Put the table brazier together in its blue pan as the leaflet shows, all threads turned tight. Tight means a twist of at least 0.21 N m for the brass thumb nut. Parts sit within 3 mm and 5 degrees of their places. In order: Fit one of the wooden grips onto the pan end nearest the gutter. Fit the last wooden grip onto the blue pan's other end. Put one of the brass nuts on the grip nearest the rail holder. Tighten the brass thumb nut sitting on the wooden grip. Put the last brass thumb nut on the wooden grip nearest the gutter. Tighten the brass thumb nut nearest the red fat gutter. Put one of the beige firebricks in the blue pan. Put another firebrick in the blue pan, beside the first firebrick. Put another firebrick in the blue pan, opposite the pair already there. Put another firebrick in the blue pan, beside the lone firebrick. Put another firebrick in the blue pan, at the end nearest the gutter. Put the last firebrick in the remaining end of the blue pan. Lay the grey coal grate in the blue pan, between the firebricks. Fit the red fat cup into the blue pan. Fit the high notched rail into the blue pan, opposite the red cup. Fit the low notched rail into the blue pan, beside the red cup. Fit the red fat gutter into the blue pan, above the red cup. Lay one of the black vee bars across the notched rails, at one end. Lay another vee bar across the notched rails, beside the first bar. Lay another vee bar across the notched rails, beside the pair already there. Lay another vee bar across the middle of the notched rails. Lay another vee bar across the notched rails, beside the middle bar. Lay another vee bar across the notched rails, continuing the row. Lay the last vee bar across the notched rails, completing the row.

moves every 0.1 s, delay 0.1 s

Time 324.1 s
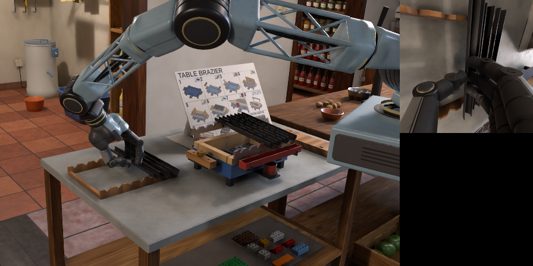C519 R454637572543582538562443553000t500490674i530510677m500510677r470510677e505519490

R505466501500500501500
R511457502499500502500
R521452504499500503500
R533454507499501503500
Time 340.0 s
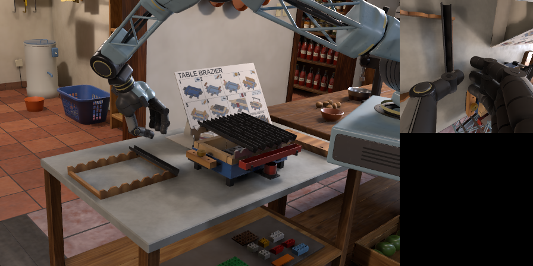C519 R471616584541584536564445554008t500484676i530515678m500515678r470515678e511498491

R501532501500500500500
R501522501
R500512500
hold
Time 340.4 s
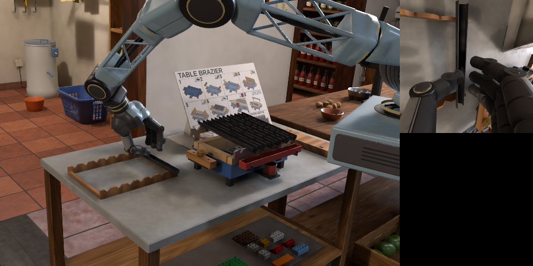C519 R469632584543582537562443553008t500483676i530515678m500515678r470515678e507509493

hold
hold
hold
R500509499
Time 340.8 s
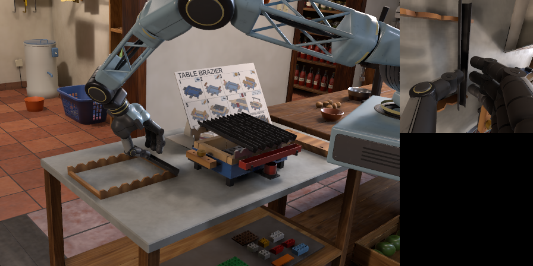C519 R468633584543582537562443554008t500483676i530515678m500515678r470515678e507510493

R500518499
R501521500
R500515501501500500500
hold
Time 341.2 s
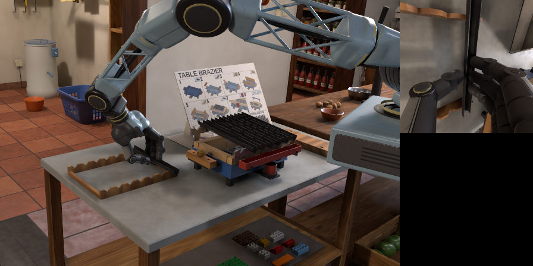C519 R468639584543582537562443553008t500483676i530515678m500515678r470515678e506513493

R500502500
hold
Rt500504500i500497500m500497500r500497500
Rt500505500i500496500m500495500r500495500
Rt500505500
